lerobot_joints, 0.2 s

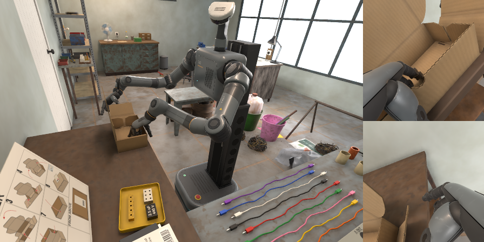R joints 18 39 -9 93 69 -60 48, 638 -232 72, -1 83 -56, 93 -19 -30, 70, tips 16 -12 121, 29 106 124, 6 44 75, -13 40 67. L joints 40 41 -69 113 16 -70 71, 520 13 12, 0 -2 -100, -97 23 -1, 72, tips 17 13 122, 29 -108 123, 6 -44 75, -13 -40 67. Torso joints 653. Base. Camera 687 891 614, -38 -78 -49, -91 41 4
{"right_j1.pos": 17.8, "right_j2.pos": 38.6, "right_j3.pos": -8.8, "right_j4.pos": 92.8, "right_j5.pos": 68.7, "right_j6.pos": -59.6, "right_j7.pos": 47.9, "right_grip.pos": 73, "right_thumb_x.pos": 16.5, "right_thumb_y.pos": -12.0, "right_thumb_z.pos": 121.5, "right_index_x.pos": 29.0, "right_index_y.pos": 105.6, "right_index_z.pos": 123.6, "right_middle_x.pos": 5.6, "right_middle_y.pos": 43.8, "right_middle_z.pos": 75.1, "right_ring_x.pos": -13.1, "right_ring_y.pos": 40.1, "right_ring_z.pos": 66.8, "left_j1.pos": 40.2, "left_j2.pos": 41.3, "left_j3.pos": -69.5, "left_j4.pos": 113.2, "left_j5.pos": 16.4, "left_j6.pos": -69.7, "left_j7.pos": 71.0, "left_grip.pos": 75, "left_thumb_x.pos": 16.7, "left_thumb_y.pos": 13.1, "left_thumb_z.pos": 121.7, "left_index_x.pos": 29.3, "left_index_y.pos": -107.9, "left_index_z.pos": 122.6, "left_middle_x.pos": 5.6, "left_middle_y.pos": -43.8, "left_middle_z.pos": 75.0, "left_ring_x.pos": -13.1, "left_ring_y.pos": -40.4, "left_ring_z.pos": 66.8, "t1.pos": 653.2, "forward.pos": 0.0, "left.pos": 0.0, "turn_left.pos": 0.0}

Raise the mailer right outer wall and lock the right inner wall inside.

{"right_j1.pos": 27.1, "right_j2.pos": 37.3, "right_j3.pos": -10.8, "right_j4.pos": 81.3, "right_j5.pos": 76.2, "right_j6.pos": -69.1, "right_j7.pos": 49.8, "right_grip.pos": 72, "right_thumb_x.pos": 18.5, "right_thumb_y.pos": -10.0, "right_thumb_z.pos": 121.4, "right_index_x.pos": 29.0, "right_index_y.pos": 104.9, "right_index_z.pos": 124.3, "right_middle_x.pos": 5.6, "right_middle_y.pos": 44.0, "right_middle_z.pos": 75.6, "right_ring_x.pos": -13.1, "right_ring_y.pos": 40.2, "right_ring_z.pos": 67.5, "left_j1.pos": 40.5, "left_j2.pos": 40.9, "left_j3.pos": -69.6, "left_j4.pos": 112.2, "left_j5.pos": 18.4, "left_j6.pos": -70.2, "left_j7.pos": 70.2, "left_grip.pos": 73, "left_thumb_x.pos": 16.7, "left_thumb_y.pos": 13.2, "left_thumb_z.pos": 122.1, "left_index_x.pos": 29.2, "left_index_y.pos": -106.7, "left_index_z.pos": 122.7, "left_middle_x.pos": 5.6, "left_middle_y.pos": -43.9, "left_middle_z.pos": 75.0, "left_ring_x.pos": -13.1, "left_ring_y.pos": -40.0, "left_ring_z.pos": 66.8, "t1.pos": 652.8, "forward.pos": 0.0, "left.pos": 0.0, "turn_left.pos": 0.0}
